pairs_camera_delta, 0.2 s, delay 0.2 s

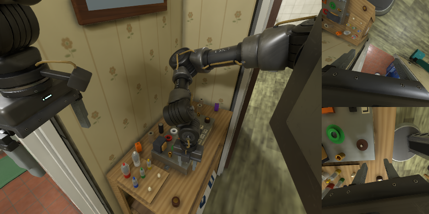R 113 247 656, 6 81 58, 92 18 -36, 47. L -189 70 300, 6 82 58, -28 57 -78, 110. Base. Camera 671, -6 -82 -58

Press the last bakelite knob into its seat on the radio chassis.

R: position x=-41 y=+60 z=-56 rotation rx=-1.1 ry=-11.3 rz=-7.8 | L: position x=+0 y=+0 z=+0 | base forward=+0 left=+0 turn_left=+0.0
